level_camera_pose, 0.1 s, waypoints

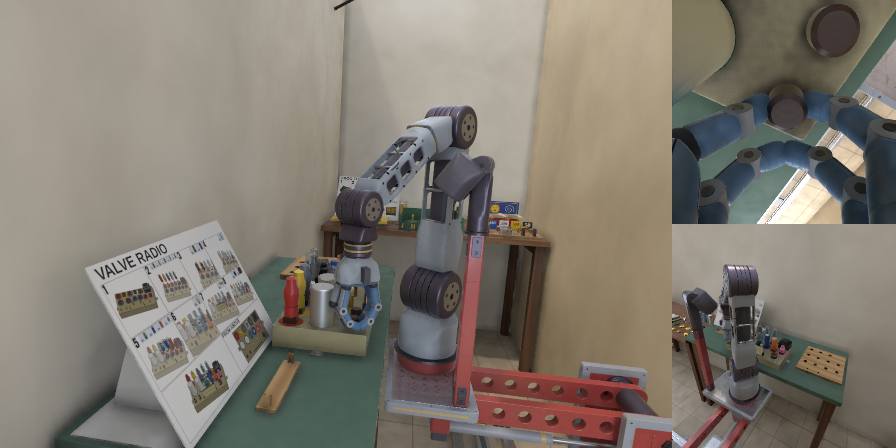R 58 373 882, 2 100 0, 94 -2 35, 16, tips 18 -14 145, 18 18 146, -18 5 142, -18 -4 141. Base. Camera 426, 1 18 98, 100 -4 0
R514593471502600500594498535016t500500500i500500500m500500500r500500500 B500500500

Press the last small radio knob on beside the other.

R514595471502600500594498535001t501538475i501447458m500460465r500539467
